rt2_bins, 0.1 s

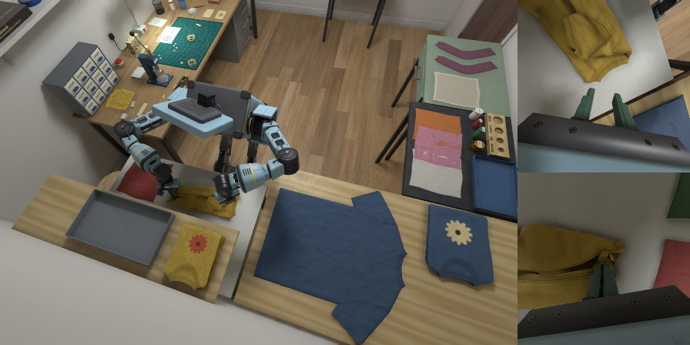R 537 -167 39, 22 0 -98, 36 -93 8, 3. L 517 200 154, 0 -1 -100, -71 70 -1, 33. Base. Camera 891 562 1382, -41 -20 -89, -30 95 -7

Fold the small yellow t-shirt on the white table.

0 138 129 128 126 122 134 242 128 128 128 128 128 128 178 128 128 128
